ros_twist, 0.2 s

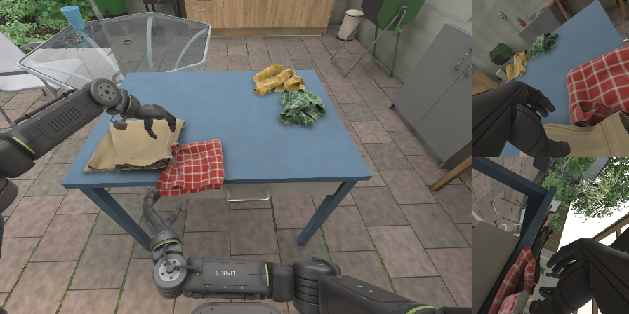R 403 188 829, 95 -21 -24, 26 95 18, 50, tips 13 8 104, 17 71 106, 3 70 105, -11 71 102, -23 73 92. L 617 234 886, 4 -6 -100, -55 84 -7, 46, tips 13 -10 104, 17 -68 106, 3 -69 105, -11 -69 102, -23 -70 91. Base. Head 0 50. Camera 130 2 1344, 64 0 -77, 0 -100 0

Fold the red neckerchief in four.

right_twist: {linear: {x: 0.001, y: 0.008, z: -0.014}, angular: {x: 0.45, y: 0.28, z: 0.15}}
right_gripper: {position: 0.050}
right_thumb: {thumb_x: 0.000, thumb_y: 0.000, thumb_z: 0.000}
right_index: {index_x: 0.000, index_y: 0.000, index_z: 0.000}
right_middle: {middle_x: 0.000, middle_y: 0.000, middle_z: 0.000}
right_ring: {ring_x: 0.000, ring_y: 0.000, ring_z: 0.000}
right_little: {little_x: 0.000, little_y: 0.000, little_z: 0.000}
left_twist: {linear: {x: -0.011, y: -0.013, z: -0.003}, angular: {x: 0.02, y: 0.01, z: -0.09}}
left_gripper: {position: 0.046}
left_thumb: {thumb_x: 0.000, thumb_y: 0.000, thumb_z: 0.000}
left_index: {index_x: 0.000, index_y: 0.000, index_z: 0.000}
left_middle: {middle_x: 0.000, middle_y: 0.000, middle_z: 0.000}
left_ring: {ring_x: 0.000, ring_y: 0.000, ring_z: 0.000}
left_little: {little_x: 0.000, little_y: 0.000, little_z: 0.000}
cmd_vel: {linear: {x: 0.000, y: 0.000}, angular: {z: 0.00}}
head: {pan: 0.00, tilt: 0.00}
